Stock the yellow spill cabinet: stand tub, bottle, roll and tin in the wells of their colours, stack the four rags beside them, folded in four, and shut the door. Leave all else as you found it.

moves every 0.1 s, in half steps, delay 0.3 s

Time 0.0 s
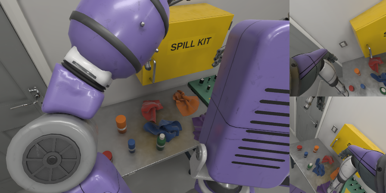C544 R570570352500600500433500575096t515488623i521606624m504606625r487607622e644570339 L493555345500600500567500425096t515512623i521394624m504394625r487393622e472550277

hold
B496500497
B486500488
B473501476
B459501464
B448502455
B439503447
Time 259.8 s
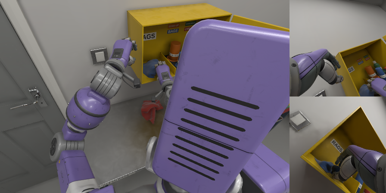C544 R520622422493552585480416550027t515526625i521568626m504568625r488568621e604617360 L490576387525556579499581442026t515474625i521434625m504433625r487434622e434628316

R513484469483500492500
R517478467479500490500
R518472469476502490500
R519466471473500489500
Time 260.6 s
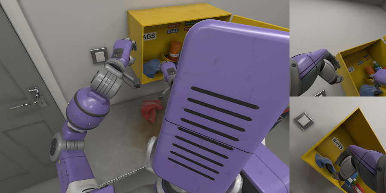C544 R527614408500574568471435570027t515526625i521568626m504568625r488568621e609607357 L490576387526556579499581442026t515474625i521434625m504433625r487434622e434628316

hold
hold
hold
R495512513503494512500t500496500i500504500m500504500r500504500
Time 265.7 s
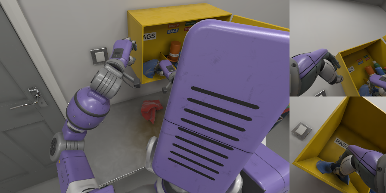C544 R518623427465565568475424560001t515537625i522552626m505554627r487549622e613616354 L490576387525556579499581442026t515474625i521434625m504433625r487434622e434628316

R505458489488500496500
R505456487487500495500
R508452483487500495500e500462500
R508450480486500493500
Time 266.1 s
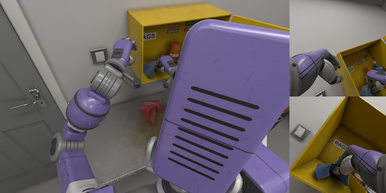C544 R519616426466570563474428565001t515537625i522552626m505554627r487549622e613612355 L490576387525556579499582442026t515474625i521434625m504433625r487434622e434628316

R509452477486500493500
R509452474486500493500
R510456472486500493500
R512456468484500494500
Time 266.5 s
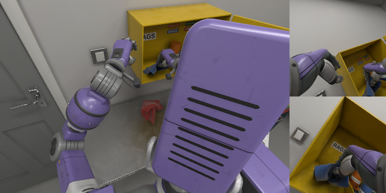C544 R521606422470577556471437572001t515537625i522552626m505554627r487549622e612604355 L490576387525556579499582442026t515474625i521434625m504433625r487434622e434628316

R513462465484500494500
R513464462484500494500
R512464461486500493500
R511466463487500495500
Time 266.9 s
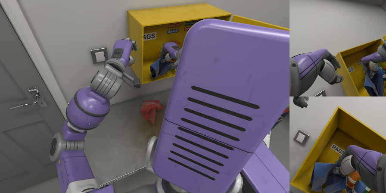C544 R523598416473583548469445577001t515537625i522552626m505554627r487549622e612600355 L490576387525556579499581442026t515474625i521434625m504433625r487434622e434628316

R508480476491498497500
R503492491
R502500499499500498500
hold
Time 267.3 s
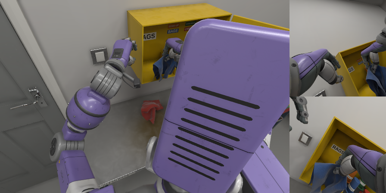C544 R526590407476589539466455583001t515537625i522552626m505554627r487549622e611594354 L490576387525556579499582442026t515474625i521434625m504433625r487434622e434628316

hold
hold
hold
hold
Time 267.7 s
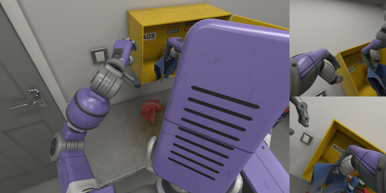C544 R526590407477590538466456583001t515537625i522552626m505554627r487549622e611594354 L490576387525556579499581442026t515474625i521434625m504433625r487434622e434628316

hold
hold
hold
hold
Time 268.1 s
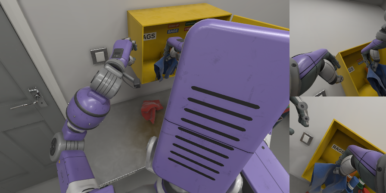C544 R526590407477590538466456583001t515537625i522552626m505554627r487549622e611594354 L490576387525556579499581442026t515474625i521434625m504433625r487434622e434628316

hold
hold
hold
hold
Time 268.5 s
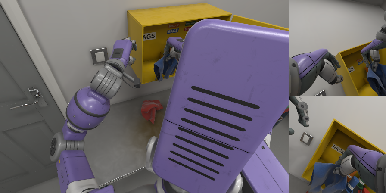C544 R526590407477590538466456583001t515537625i522552626m505554627r487549622e611594354 L490576387525556579499581442026t515474625i521434625m504433625r487434622e434628316

hold
hold
R502520506497500499500e507502496
R502538511496500498500
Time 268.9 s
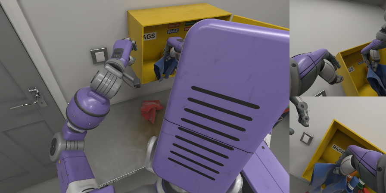C544 R526590407477590538466456583001t515537625i522552626m505554627r487549622e611594354 L490576387525556579499581442026t515474625i521434625m504433625r487434622e434628316

R501546516496500498500
R499540520496500498500
R495534528
R490526531497500499500
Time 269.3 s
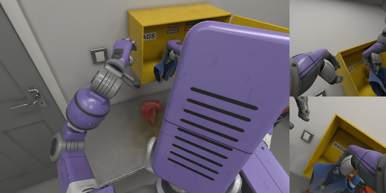C544 R526596408478591536465458584001t515537625i522552626m505554627r487549622e612596354 L490576387525556579499581442026t515474625i521434625m504433625r487434622e434628316

R486522536497500499500
R484518540497500499500
R483516543497500499500
R483514543
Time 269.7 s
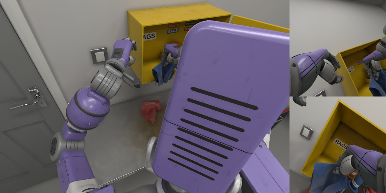C544 R524602415478592534465460585001t515537625i522552626m505554627r487549622e610598356 L490576387525556579499581442026t515474625i521434625m504433625r487434622e434628316

R482516541499500498500e476498514
R482516541499500498500
R484516537
R484520537497500499500
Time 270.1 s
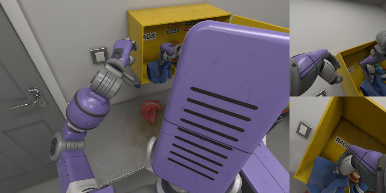C544 R521606423479592532464462585001t515537625i522552626m505554627r487549622e604599359 L490576387525556579499581442026t515474625i521434625m504433625r487434622e434628316

R484518537
R484518537
R484520537499502498500
R486520536
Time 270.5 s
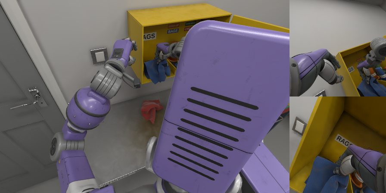C544 R518609431480593530464464586001t515537625i522552626m505554627r487549622e599599362 L490576387525556579499581442026t515474625i521434625m504433625r487434622e434628316

R485518534497500499500
R486520533
R488520532
R487520531
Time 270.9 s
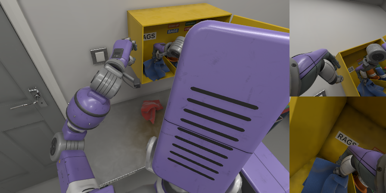C544 R515613437481593530464465587001t515537625i522552626m505554627r487549622e595600364 L490576387525556579499581442026t515474625i521434625m504433625r487434622e434628316

R487518528e480498506
R488520525e480500506
R491518526
R491518526
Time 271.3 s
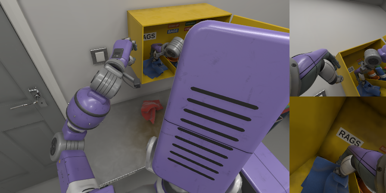C544 R512617445480594529464466587001t515537625i522552626m505554627r487549622e588602366 L490576387525556579499581442026t515474625i521434625m504433625r487434622e434628316

R491520526
R490520524
R493512514
hold
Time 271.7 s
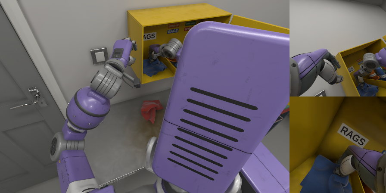C544 R510621450480594529464466587001t515537625i522552626m505554627r487549622e584603367 L490576387525556579499581442026t515474625i521434625m504433625r487434622e434628316

hold
hold
R501500502
hold
hold
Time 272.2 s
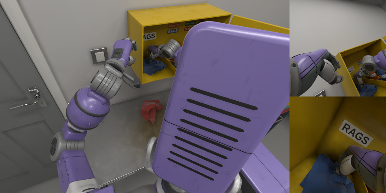C544 R509623452480594529464466587001t515537625i522552626m505554627r487549622e582603368 L490576387525556579499581442026t515474625i521434625m504433625r487434622e434628316

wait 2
R503486491 L467520486497498499500
R508472483 L432538471493496497500
R509460474 L409550462492496496500
R509458470 L411550461492496496500e443536423
R515456468500500500500 L415550463491494497500
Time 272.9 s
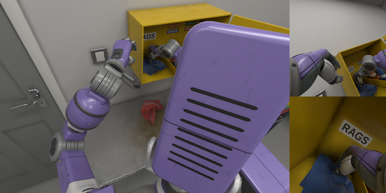C544 R510621451480594529464466587001t515537625i522552626m505554627r487549622e584602367 L486579385525557578500581441025t515474625i521434625m504433625r487434622e429632312

R517454464503500501500 L415550463489494495500
R518456459 L416550465491496494500
R518452454503500501500 L413552464491496494500
R520454451501500502500 L421558464491494497500
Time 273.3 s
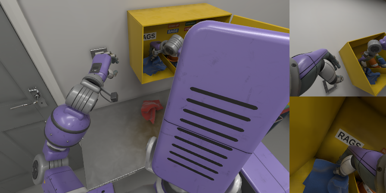C544 R512612445480593530464465587001t515537625i522552626m505554627r487549622e588599366 L468589377524561576504577437025t515474625i521434625m504433625r487434622e419639296

R521458449503500501500e538480484 L430564468491494497500
R523458448503500501500 L439574471488494496500
R524460446503500501500 L445582472487494495500
R523466441 L451588473487494495500
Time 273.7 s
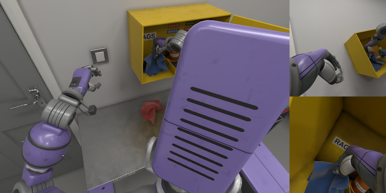C544 R516603435479593532465463586001t515537625i522552626m505554627r487549622e595596363 L451600370524564573509573432025t515474625i521434625m504433625r487434622e412645277

R522468437501498502500 L456592474488492493500
R520476433 L460594476488492493500
R518482430 L462596475487492495500
R513492426496500498500 L460596476487494495500
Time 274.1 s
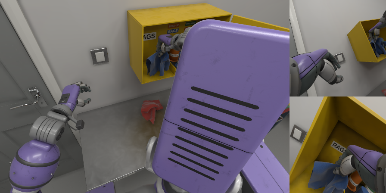C544 R520595424479592534465460585001t515537625i522552626m505554627r487549622e603594359 L440617364523569568515567427025t515474625i521434625m504433625r487434622e412651259

R506500426493500497500e519486485 L459594475487494495500
R494512430493500497500 L462594475488492493500
R480524439492500496500 L467592476488492493500
R463538448489500495500 L480590477489494495500
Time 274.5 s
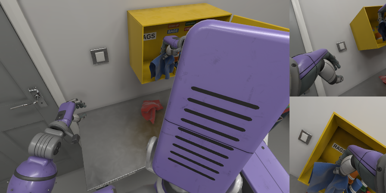C544 R523592411478591534465460585001t515537625i522552626m505554627r487549622e607594357 L433634360523573564521561423025t515474625i521434625m504433625r487434622e414654247

R449548457488500496500 L491586480489494495500
R439556464488500496500 L505580482491494497500
R436562466489500495500 L518578483491496497500
R434562470489500495500 L525576483491496497500
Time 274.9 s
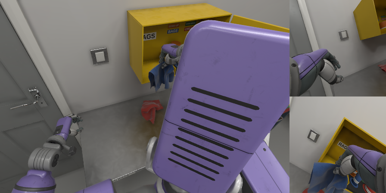C544 R519598397481594529464466587001t515537625i522552626m505554627r487549622e605592358 L426655354524577559527553419025t515474625i521434625m504433625r487434622e420657235

R434564470489500495500e439500524 L529576483492496496500
R433564475489498495500 L529576483492496496500
R436564483491500497500 L526570485492496496500
R437570492491500497500 L518546490
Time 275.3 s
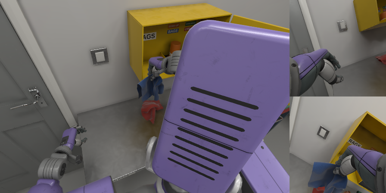C544 R505611390484596521464474589001t515537625i522552626m505553627r487549622e593593363 L430672350524580554532547417025t515474625i521434625m504433625r487434622e427663230

R440572500493500497500
R440574504
R440574507497500499500
R439574510494500499500e445530508
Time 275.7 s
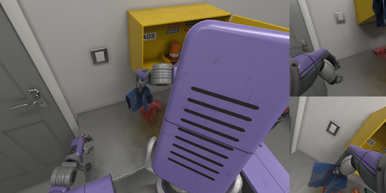C544 R492624387487598515463481591001t515537625i522552626m505553627r487549622e581597367 L434683347525582552534543416025t515474625i521434625m504433625r487434622e433667228

R445572511e446530505
R464544507e468518502
R487516502
L502498499
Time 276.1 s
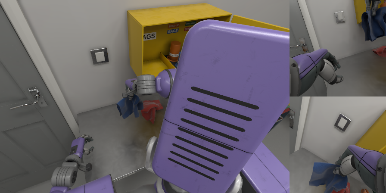C544 R480640388488599512462485591001t515537625i522552626m505553627r487549622e569604369 L434683347525582552534543416025t515474625i521434625m504433625r487434622e433667228

hold
hold
hold
hold
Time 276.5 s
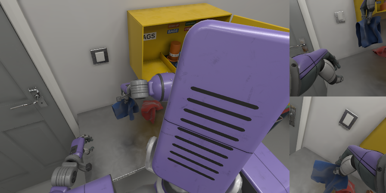C544 R477643389488599512462484591001t515537625i522552626m505553627r487549622e568605369 L434683347525582552534543416025t515474625i521434625m504433625r487434622e433667228

hold
hold
R480526509497500499500
R462552518
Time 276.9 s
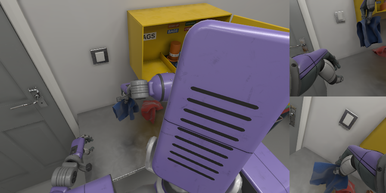C544 R477643389488599512462484591001t515537625i522552626m505553627r487549622e568605369 L434683347525582552534543416025t515474625i521434625m504433625r487434622e433667228

R454562528
R460556534500500500500
R466550540
R472546541500500500500e471520496
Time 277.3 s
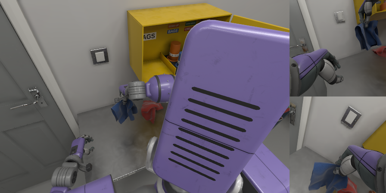C544 R472650391488599510462486592001t515537625i522552626m505553627r487549622e562609369 L434683347525582552534542416025t515474625i521434625m504433625r487434622e433667228

R477544537e475516495
R481542529
R490540517
R497538502
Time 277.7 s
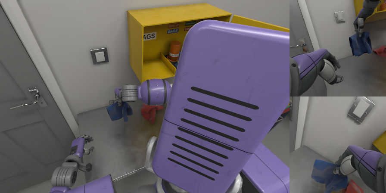C544 R465660399489599510462487592001t515537625i522552626m505553627r487549622e556614369 L434683347525582552534543416025t515474625i521434625m504433625r487434622e433667228

R504532488
R510532476501500502500
R515530468504500502500
R518532462
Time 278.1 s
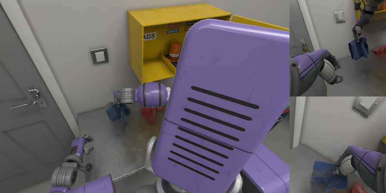C544 R464669402488599510462486592001t515537625i522552626m505553627r487549622e554619368 L434683347525582552534542416025t515474625i521434625m504433625r487434622e433667228

R515530458503500501500e514514500
R515530458503500501500e512512499
R516530460
R518530459501500502500
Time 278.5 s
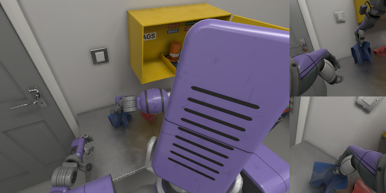C544 R466674396487599512462484591001t515537625i522552626m505553627r487549622e557622368 L434683347525582552534542416025t515474625i521434625m504433625r487434622e433667228

R518532459503500501500
R518532459
R516532460
R516532460501500502500e507518496
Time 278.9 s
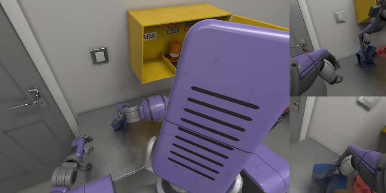C544 R470681387486598514463482591001t515537625i522552626m505553627r487549622e561627367 L434683347525582552534543416025t515474625i521434625m504433625r487434622e433667228

R516532463503500501500
R514530464503500501500
R516530463503500501500
R516528463
